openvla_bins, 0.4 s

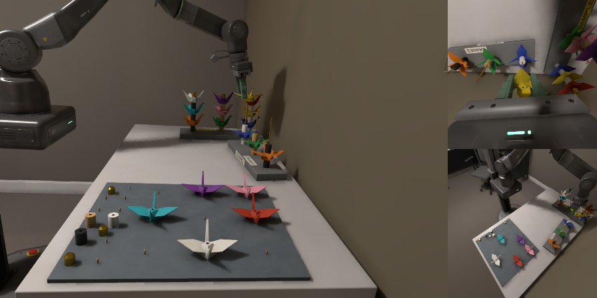R 70 -204 1181, 13 93 34, -23 -31 92, 35. Base. Camera 381, 7 -95 -31

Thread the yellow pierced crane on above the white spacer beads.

127 143 132 128 128 128 80 128 128 128
